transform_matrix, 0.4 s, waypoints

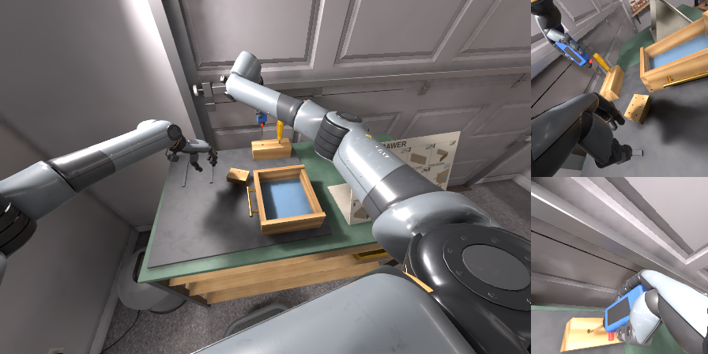R 792 -230 257, 0 -3 -100, 76 -65 2, 34, tips 0 22 121, 25 67 124, 6 78 124, -14 68 121. L 674 30 135, 1 -1 -100, -36 93 -1, 36, tips 17 -20 123, 26 -73 125, 6 -73 124, -15 -73 121. Base. Camera 125 -26 633, 62 -22 -75, -33 -94 0
right matrix: 0.646 0.764 -0.001 0.792 0.763 -0.645 -0.033 -0.230 -0.026 0.020 -0.999 0.257; gripper: 0.034; thumb: 0.000 0.022 0.121; index: 0.025 0.067 0.124; middle: 0.006 0.078 0.124; ring: -0.014 0.068 0.121
left matrix: -0.932 -0.362 0.012 0.674 -0.362 0.932 -0.010 0.030 -0.007 -0.014 -1.000 0.135; gripper: 0.036; thumb: 0.017 -0.020 0.123; index: 0.026 -0.073 0.125; middle: 0.006 -0.073 0.124; ring: -0.015 -0.073 0.121
base: 0.000 0.000 0.000

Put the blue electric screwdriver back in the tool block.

right matrix: 0.646 0.763 0.005 0.795 0.763 -0.645 -0.036 -0.231 -0.024 0.027 -0.999 0.254; gripper: 0.019; thumb: 0.015 0.067 0.103; index: 0.023 0.044 0.115; middle: 0.006 0.063 0.120; ring: -0.014 0.063 0.120
left matrix: -0.932 -0.362 0.012 0.674 -0.362 0.932 -0.011 0.030 -0.007 -0.014 -1.000 0.136; thumb: 0.016 -0.020 0.123; index: 0.026 -0.074 0.125; middle: 0.006 -0.074 0.124
